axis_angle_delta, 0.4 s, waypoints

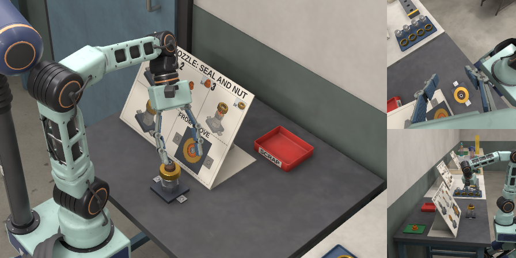R 277 -100 990, -19 -53 -82, -94 34 0, 80. Base. Camera -549 -1013 2111, 53 55 -65, 74 -67 3

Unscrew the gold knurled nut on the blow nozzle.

position: 0.8 3.8 -2.4; rotation: 0.83 -0.41 -0.39 25.3
